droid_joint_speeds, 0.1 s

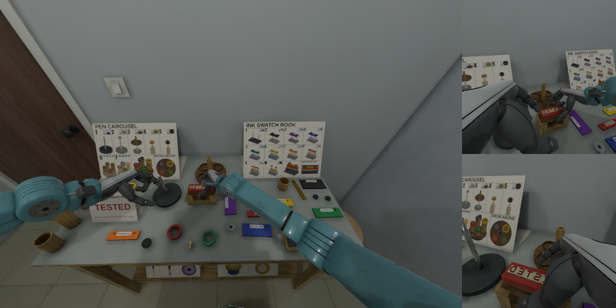R joints 44 0 -57 64 22 -37 68, 551 119 99, 0 65 -76, 100 0 0, 47, tips 15 5 125, 15 89 126, 6 44 73. L joints 31 82 -45 126 71 -27 59, 413 230 249, 0 -67 -74, -100 -1 0, 34, tips 15 -13 125, 15 -81 125, 7 -44 74. Torso joints 406. Base. Camera 123 -2 652, 76 -2 -65, -2 -100 0

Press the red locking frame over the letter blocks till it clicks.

[0.01, 0.02, 0.01, 0.07, 0.00, -0.07, 0.01, 0.51, 0.000, 0.000, 0.000, 0.000, 0.000, 0.000, 0.000, 0.000, 0.000, 0.00, 0.00, 0.00, 0.00, 0.00, 0.00, 0.00, 0.64, 0.000, 0.000, 0.000, 0.000, 0.000, 0.000, 0.000, 0.000, 0.000, 0.000, 0.000, 0.000, 0.00]
